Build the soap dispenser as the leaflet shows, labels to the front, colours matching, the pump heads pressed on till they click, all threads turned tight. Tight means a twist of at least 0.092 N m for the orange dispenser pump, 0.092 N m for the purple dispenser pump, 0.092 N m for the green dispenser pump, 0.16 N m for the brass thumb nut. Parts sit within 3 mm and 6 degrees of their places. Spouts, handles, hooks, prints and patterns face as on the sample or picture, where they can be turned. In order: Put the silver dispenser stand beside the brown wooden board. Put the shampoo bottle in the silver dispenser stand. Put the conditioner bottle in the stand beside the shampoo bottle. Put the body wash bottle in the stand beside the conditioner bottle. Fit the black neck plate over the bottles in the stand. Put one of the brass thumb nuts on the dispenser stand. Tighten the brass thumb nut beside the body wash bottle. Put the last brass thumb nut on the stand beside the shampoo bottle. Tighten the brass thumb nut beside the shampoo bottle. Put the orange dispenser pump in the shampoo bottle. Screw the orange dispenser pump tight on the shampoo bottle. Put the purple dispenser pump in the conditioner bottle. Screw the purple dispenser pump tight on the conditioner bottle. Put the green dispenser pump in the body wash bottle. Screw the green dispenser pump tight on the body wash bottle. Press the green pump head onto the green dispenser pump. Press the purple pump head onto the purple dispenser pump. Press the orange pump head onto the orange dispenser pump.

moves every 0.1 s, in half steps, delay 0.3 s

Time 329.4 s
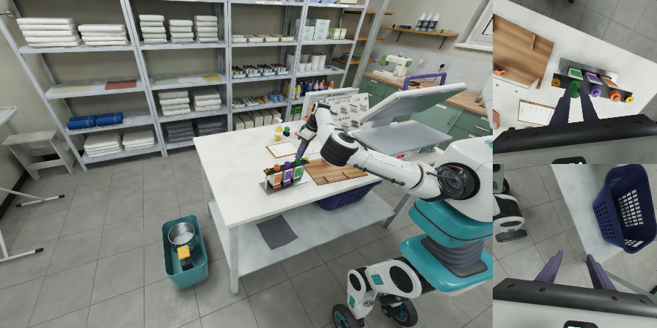C537 R777722454483593533517469594059e800658357 L570649463485598512436499423023e572583380

L500528500
L501530497
L499536498
L499540498
L499544498
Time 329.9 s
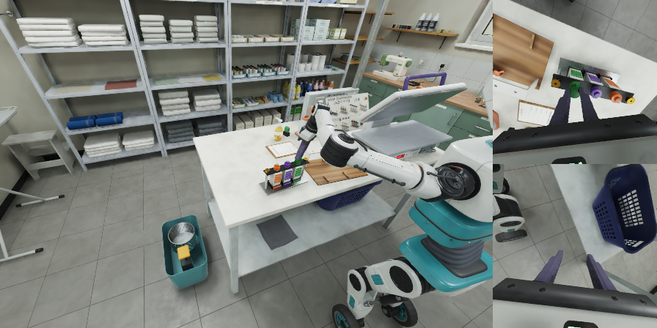C537 R778722454483593533517469594059e800658357 L571650463484598512436499423023e572584380

L498550496
L500554496
L496506505499500498500
hold
hold
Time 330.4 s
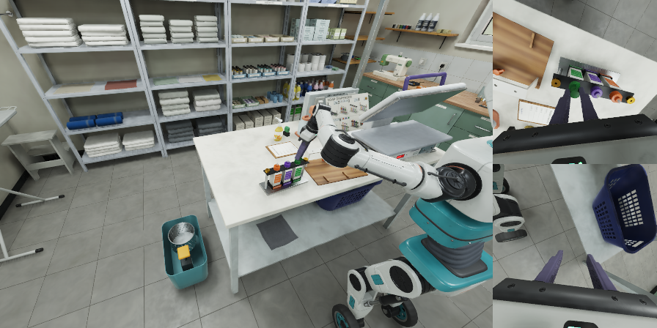C537 R778722454483593534517469594059e800658357 L571650463483598513436500423023e572584380

hold
hold
hold
L498502501
hold
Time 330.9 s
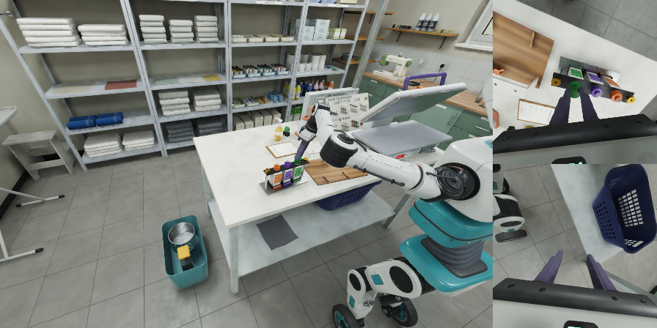C537 R777722454483593533517469594059e800658357 L570650463484598513436500423023e572584380

hold
hold
L500500500
hold
hold
hold
L500500500500500500511
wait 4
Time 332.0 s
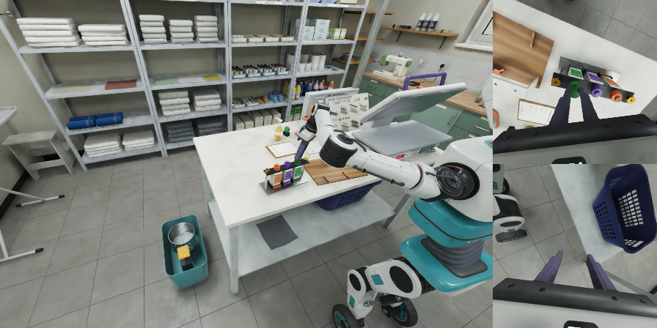C537 R777722454483593533517469594059e800658357 L570650463484598513436500423024e572584380

L502494499
L504484498
L512466500500498500500
L521452505499494498506
L542450518502488495500
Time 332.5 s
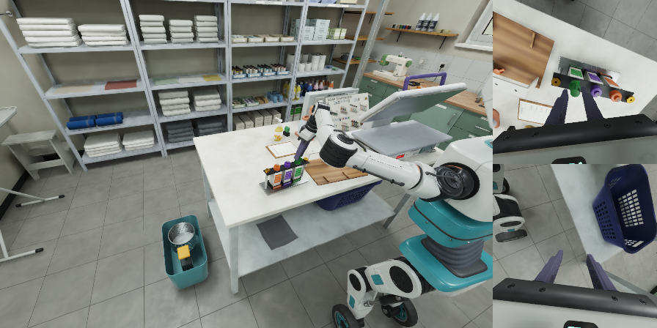C537 R777722454483593533517469594059e800658357 L570648463484598513436500423034e572584380

L560458531502480492500
L578470546501472490500
L593486557502468487500e535470568
L598496563501468486500e541474571
L599498564501468486500e545482574
